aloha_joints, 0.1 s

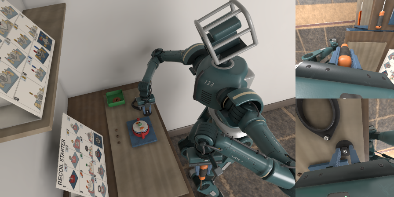R joints 60 57 -79 118 -111 85 -30, 381 -231 28, 1 -1 -100, -100 -1 -1, 27. L joints 111 89 -83 124 106 -115 116, 296 390 283, -1 4 -100, 98 -20 -2, 29. Torso joints 402. Base. Camera 523 754 1030, -12 -74 -67, -97 24 -10
[1.941, 1.557, -1.445, 2.169, 1.847, -2.002, 2.028, 0.26, 1.054, 0.994, -1.377, 2.051, -1.941, 1.484, -0.531, 0.25, 0.402, 0.000, 0.000, 0.000]

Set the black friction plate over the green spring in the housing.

[1.941, 1.556, -1.445, 2.168, 1.847, -2.003, 2.029, 0.00, 1.054, 0.994, -1.377, 2.051, -1.940, 1.484, -0.531, 0.12, 0.402, 0.000, 0.000, 0.000]
